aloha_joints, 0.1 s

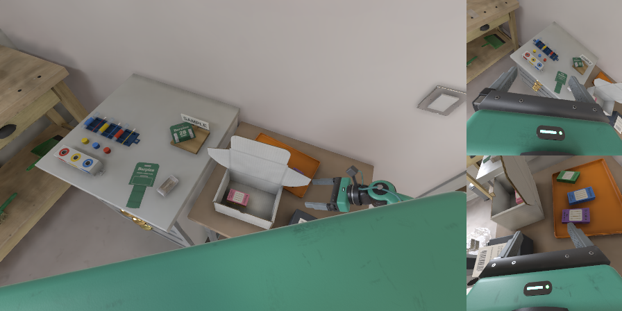R joints -31 53 -5 103 -70 38 -78, 369 -353 101, 43 69 -58, 78 -61 -15, 96. L joints -18 49 53 138 -108 86 13, 415 479 507, 76 -11 -64, -7 -99 9, 110. Torso joints 881. Base. Head -11 57. Camera 119 -14 838, 53 -11 -84, -20 -98 0
[-0.315, 0.851, 0.918, 2.408, -1.890, 1.508, 0.231, 1.00, -0.538, 0.918, -0.095, 1.791, -1.215, 0.658, -1.362, 0.87, 0.881, 0.000, 0.000, 0.000, -0.201, 1.001]

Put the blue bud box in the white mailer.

[-0.315, 0.851, 0.918, 2.408, -1.890, 1.508, 0.231, 1.00, -0.367, 0.889, -0.166, 1.676, -1.241, 0.684, -1.342, 0.87, 0.881, 0.000, 0.000, 0.000, -0.200, 1.001]
